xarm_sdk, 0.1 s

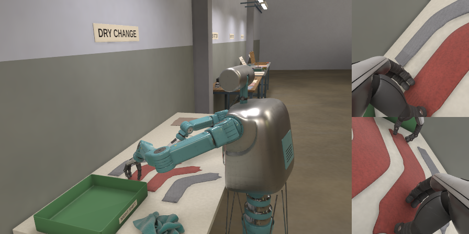R 546 14 825, 0 0 -100, 68 73 0, 44, tips 15 17 124, 21 76 125, 4 76 126. L 608 306 824, 0 0 -100, -100 -5 0, 47, tips 15 -16 124, 21 -78 125, 4 -78 126. Base. Camera -391 1314 1539, 55 -79 -26, -83 -56 -5
right.set_servo_cartesian([545.5, 14.4, 825.0, 180.0, 0.0, 137.2])
right.set_gripper_position(387)
right.move_thumb(15.0, 17.3, 124.4)
right.move_index(21.2, 76.0, 125.2)
right.move_middle(4.2, 76.1, 125.6)
left.set_servo_cartesian([608.0, 306.2, 823.9, 179.8, 0.2, -87.2])
left.set_gripper_position(412)
left.move_thumb(15.0, -16.4, 124.3)
left.move_index(21.3, -77.8, 125.4)
left.move_middle(4.1, -78.0, 125.5)
base.move(0.0, 0.0, 0.0)

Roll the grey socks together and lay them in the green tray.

right.set_servo_cartesian([546.4, 14.0, 823.0, 179.9, 0.0, 137.2])
right.set_gripper_position(389)
right.move_thumb(15.1, 17.0, 124.4)
right.move_index(21.2, 76.1, 125.2)
left.set_servo_cartesian([608.0, 306.2, 821.9, 179.8, 0.2, -87.2])
left.move_thumb(15.1, -16.1, 124.3)
left.move_index(21.2, -77.9, 125.4)
base.move(-0.1, -0.1, 0.0)
